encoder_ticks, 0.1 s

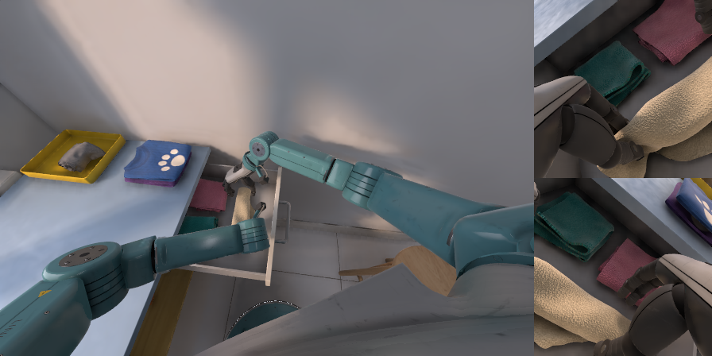R joints 57 18 -56 68 64 -63 -28, 544 -64 660, -17 -6 -98, 43 89 -13, 60, tips 15 9 124, 21 84 125, 4 84 126. L joints 62 2 -101 88 31 -103 161, 402 3 622, 8 -20 -98, -44 -89 14, 5, tips 16 -31 126, 20 -51 126, 5 -50 126. Torso joints 204. Base. Head -20 54. Camera 181 -25 1247, 55 -20 -81, -34 -94 0
2697,2249,1405,2826,2781,1335,1729,60,15,9,124,21,84,125,4,84,126,2751,2075,899,3045,2398,880,3877,5,16,-31,126,20,-51,126,5,-50,126,204,0,0,2048,1819,2668

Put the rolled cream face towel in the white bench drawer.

2692,2242,1404,2803,2777,1372,1678,60,15,9,124,21,84,125,4,84,125,2751,2075,899,3045,2398,880,3877,0,16,-49,121,20,-40,122,5,-43,123,204,0,0,2048,1820,2668
